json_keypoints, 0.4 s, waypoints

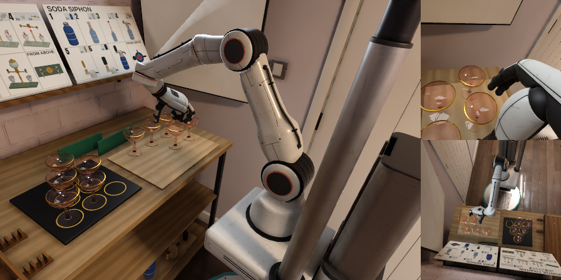R 671 -139 173, 29 -14 -94, -47 -88 -1, 113, tips 21 -1 177, 34 133 178, 9 133 178, -14 57 94, -30 55 85. Base. Camera -103 613 699, 51 -70 -50, -77 -63 11
{"arm": {"points": [635.9, -121.5, 286.8, 702.8, -80.4, 174.4, 639.8, -197.1, 172.5], "thumb": [21.2, -0.8, 176.7], "index": [34.1, 133.2, 178.2], "middle": [8.6, 133.1, 178.2], "ring": [-13.9, 57.2, 94.1], "little": [-30.0, 55.2, 84.6]}, "base": [0.0, 0.0, 0.000]}

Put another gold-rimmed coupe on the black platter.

{"arm": {"points": [632.5, -155.7, 264.0, 700.7, -117.7, 151.2, 633.2, -232.5, 150.3], "thumb": [21.3, -0.9, 176.8], "index": [34.1, 133.4, 178.2], "middle": [8.6, 133.3, 178.2], "ring": [-13.9, 57.3, 93.6], "little": [-29.8, 55.7, 84.2]}, "base": [-0.2, 0.3, 0.000]}
